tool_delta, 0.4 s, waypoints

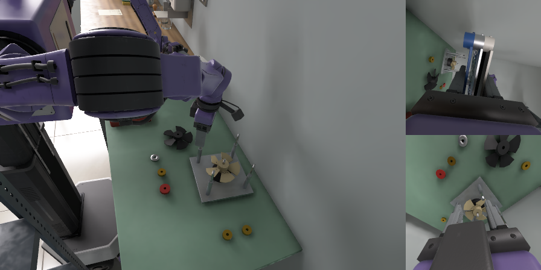R 63 509 491, 0 100 0, 26 0 97, 54. L 1 493 898, 67 1 -75, 1 -100 0, 36. Base. Camera 696, 9 71 69, 99 -13 0

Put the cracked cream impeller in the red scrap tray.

R416501545500499500500 L500501500499500500464 B500500500
